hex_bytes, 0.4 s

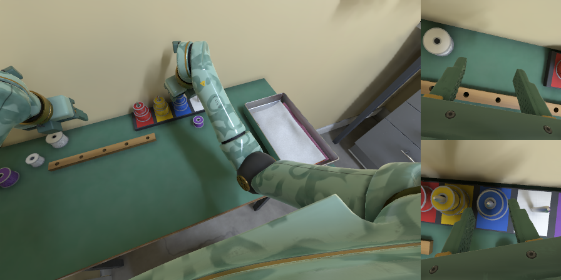R -99 439 462, -31 87 40, 79 0 62, 45. L -388 405 324, -16 87 47, 94 -1 34, 63. Base. Head -20 57. Camera 523, 0 84 54, 100 0 0

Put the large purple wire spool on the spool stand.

7EA8026798008008009748008008008008008006DE800800800800800
